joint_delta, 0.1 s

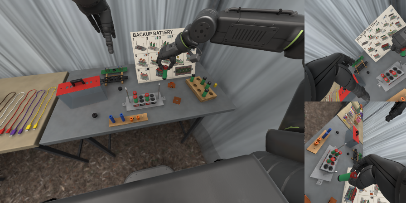R joints 123 54 -113 112 104 -48 -18, 513 -152 225, 24 -10 -96, 38 92 0, 13, tips 13 27 104, 20 52 105, 5 53 105, -9 36 47, -18 35 43. L joints 151 23 -117 103 109 -69 72, 472 41 367, 0 0 -100, -100 0 0, 81, tips 13 10 103, 18 -89 104, 3 -90 105, -11 -90 102, -24 -88 86. Torso joints 625. Base. Camera 127 -15 507, 59 -12 -80, -19 -98 0

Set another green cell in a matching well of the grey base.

R487391495481453548607487t501515495i499493497m500492497r500500500l501499501 L500500500501500501501500 B500500500
